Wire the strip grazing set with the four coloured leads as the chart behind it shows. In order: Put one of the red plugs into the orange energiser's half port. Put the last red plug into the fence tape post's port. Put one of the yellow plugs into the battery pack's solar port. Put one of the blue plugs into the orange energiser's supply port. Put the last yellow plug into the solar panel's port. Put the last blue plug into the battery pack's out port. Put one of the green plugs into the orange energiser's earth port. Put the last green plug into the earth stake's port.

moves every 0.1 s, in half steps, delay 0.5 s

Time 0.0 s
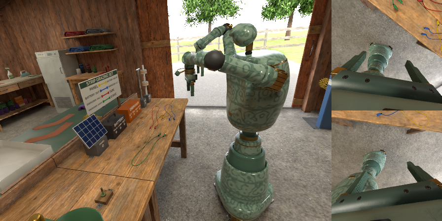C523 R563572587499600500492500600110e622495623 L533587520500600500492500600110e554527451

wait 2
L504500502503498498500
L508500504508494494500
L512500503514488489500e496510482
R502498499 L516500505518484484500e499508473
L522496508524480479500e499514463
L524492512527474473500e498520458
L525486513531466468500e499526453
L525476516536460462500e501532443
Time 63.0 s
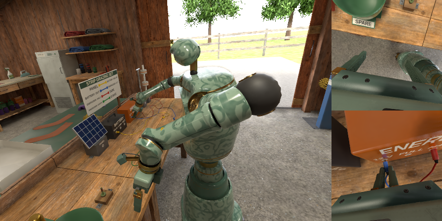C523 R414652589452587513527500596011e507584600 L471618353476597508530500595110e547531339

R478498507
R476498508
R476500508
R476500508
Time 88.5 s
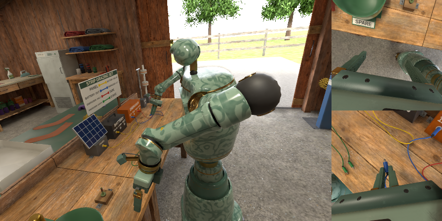C523 R454639565457586473447500585011e537565606 L471618353477597508530500595110e547531339

R436498476501540502500
R436502476501540502500e418534473
R433510479501540502500
R432520485501538502500
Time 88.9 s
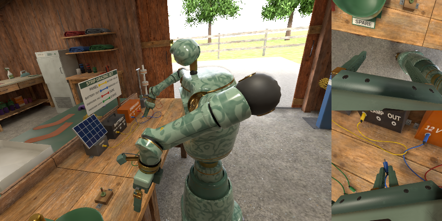C523 R440639560452587487473500596011e522574605 L471618353477597508530500595110e547531339

R441536496500530500500
R451546505500522500500
R462546510500516500500
R472540509501512502500
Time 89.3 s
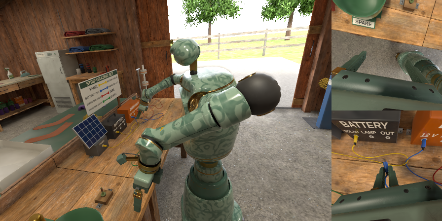C523 R426639554450587502503500600011e505583599 L471618353477597508530500595110e547531339

R488524507
hold
hold
hold
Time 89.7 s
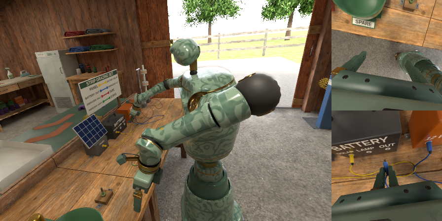C523 R413647554452587512523500597011e494590592 L471618353477597508530500595110e547531339

hold
R496500508
R491502517
R488502517
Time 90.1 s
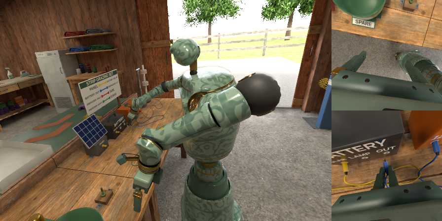C523 R410652555452586514527499596011e493591590 L471618353477597508530500595110e547531339

R487500513
R487498505
R490498503
R491500502
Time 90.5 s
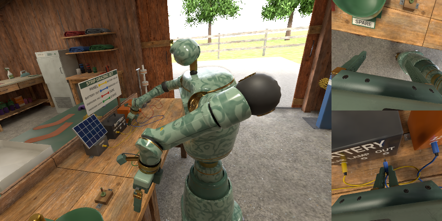C523 R409652557452586514527500596011e493591591 L471618353477597508530500595110e547531339

R490500503
hold
hold
hold
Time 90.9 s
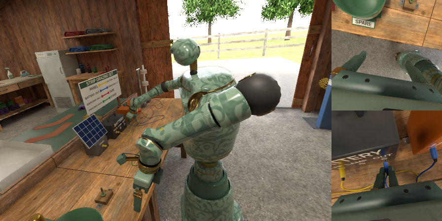C523 R407652558452586514527500596011e492591590 L471618353477597508530500595110e547531339

R488500504
R481500505
R476500508
R475500507
R478500507
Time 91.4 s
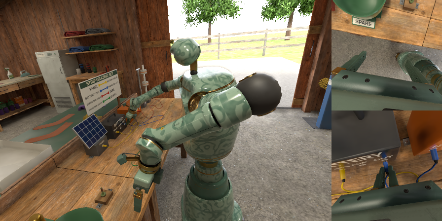C523 R406652558452587514527500596011e491591589 L471618353476597508530500595110e547531339

hold
hold
R485500507
R491500505
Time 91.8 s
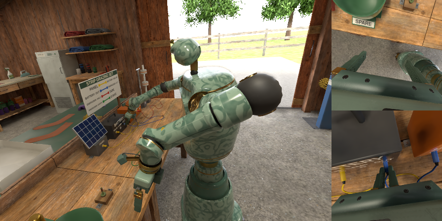C523 R405652559453587513527500596011e490592588 L472618353476597508530500595110e547531339

R497500502
R503500500
R503500500500500503500
hold
hold
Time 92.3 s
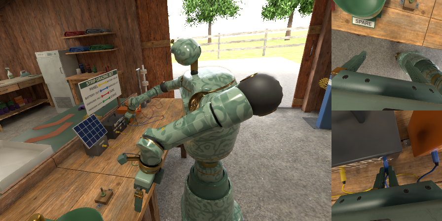C523 R405652559453587514527500596011e490591589 L472618353476597508530500595110e547531339

hold
R502500499500500500517
hold
R503498500
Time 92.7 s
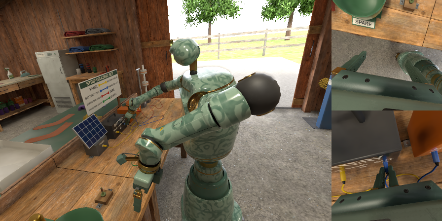C523 R405652559452586514527500596011e491592589 L471618353477597508530500595110e547531339

hold
hold
hold
R512480496
R524456492
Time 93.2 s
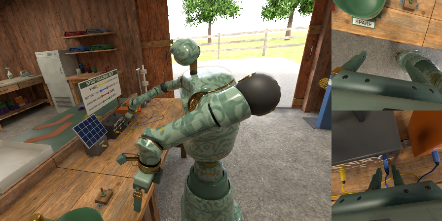C523 R405652559452586513527500596028e491592589 L471618353477597508530500595110e547531339

R531438481
R528434468
R510450439
R489474412e445500462
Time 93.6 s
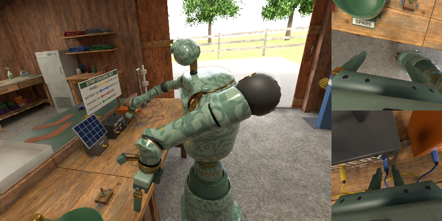C523 R406650559452586514527500596028e492591590 L471618353477597508530500595110e547531339

R476492397
R470498397
R470500397
R470500394
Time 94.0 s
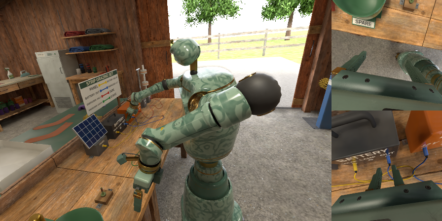C523 R411638551451586514527500596028e491587591 L471618353476597508530500595110e547531339

R470500394
R469500395
R470500397
R470500397500500503500
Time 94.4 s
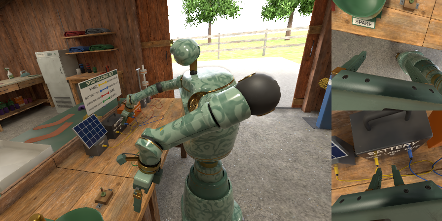C523 R405638529452587514527500596028e477590577 L471618353477597508530500595110e547531339

R471500398e465496403
R471504404e472494403
R467520429
R466538456
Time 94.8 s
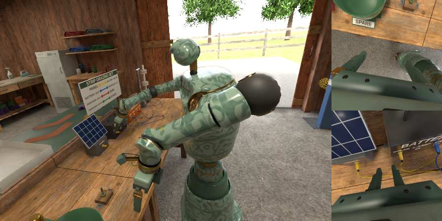C523 R399638506453587514527500596028e465592558 L471618353477597508530500595110e547531339

R469546486
R474544503
R481536508
R486526508
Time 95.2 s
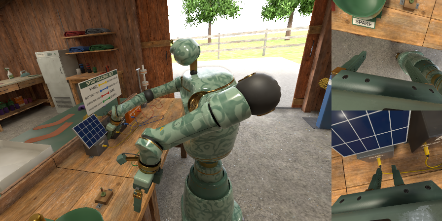C523 R392640486452587514528500596028e459592537 L471618353477597508530500595110e547531339

R489522506
R489520506
R492512503
hold
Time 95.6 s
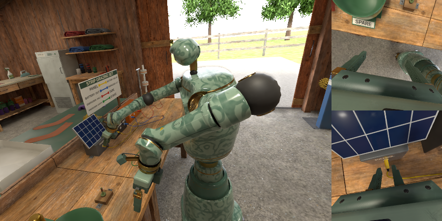C523 R386649485452587514528500596028e460595530 L471618353477597508530500595110e547531339

hold
hold
hold
R501498502500500500472
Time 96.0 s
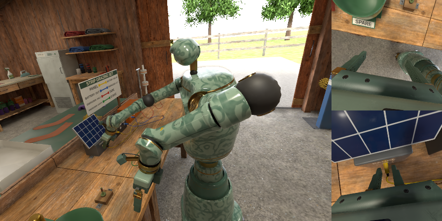C523 R384653485452587513527500596028e460596529 L471618353477597508530500595110e547531339

hold
hold
hold
hold
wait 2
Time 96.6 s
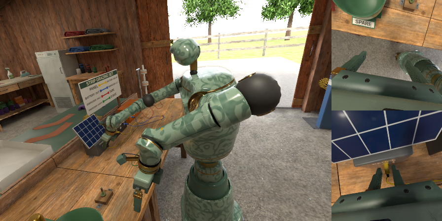C523 R384653485452587513527500596011e460596529 L471618353477597508530500595110e547531339

R498498501499500496500
R496498501498500491500
R494498502499500493500
R488500504500500497500
R484500505
R481500508
R481500508500500503500
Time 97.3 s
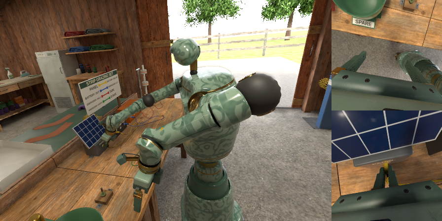C523 R384653485454588513527500596010e460596527 L471618353476597508530500595110e547531339

hold
hold
R487500505
R492500503
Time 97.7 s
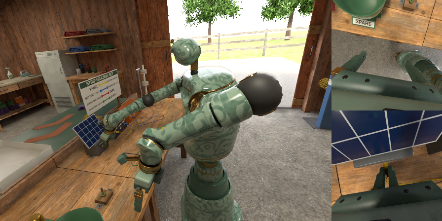C523 R384653485458590512527499596010e460595525 L472618353476597508530500595110e547531339

R498500501
R503500500
R503500500
hold
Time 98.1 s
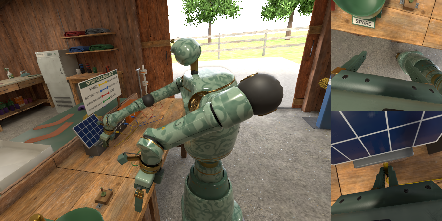C523 R384653485458590512527500596010e460595526 L472618353476597508530500595110e547531339

hold
R503500500500500500518
hold
hold
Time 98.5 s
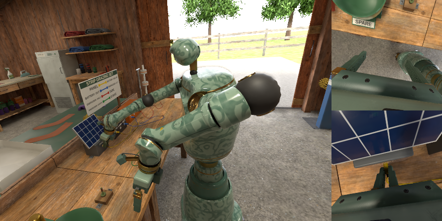C523 R384653485457589512527500596010e460596527 L471618353477597508530500595110e547531339

hold
hold
hold
R512476496 L510504500501508502460
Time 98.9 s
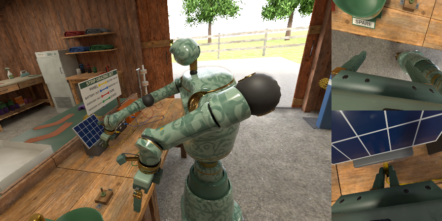C523 R384653486456589512527500596028e460596528 L471618353477597508530500595110e547531339

R526454495 L517508499502518503460
R542436498e493476543 L526512495505526503460
R553432509500498497500 L532516495506534505460
R562446538499492496500 L535520496506538505460
R569464565499488496500 L538520496506538505500
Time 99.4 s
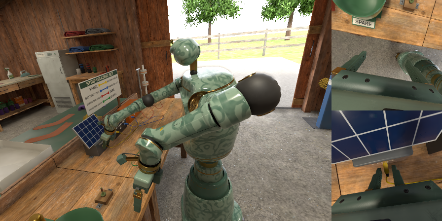C523 R385652485457589512527500596028e460595529 L472619353476597509532499595104e548532339

R572480583501488494500 L538518496506538505500
R573486587501488492500 L536518494506538505500
R572488589501486492500 L538520493506538505500
R572488589501486492500 L536520494506538505500
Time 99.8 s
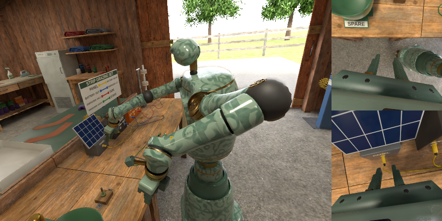C523 R396639488457590511524500597028e460591541 L478622352476595518553497585028e555536339

R572490589501486492500 L536518494506538505500
R573490590500486490500 L539518495506538505500
R572488589498486491500 L539518495506538505500
R573488590499486493500 L538520493506538505500
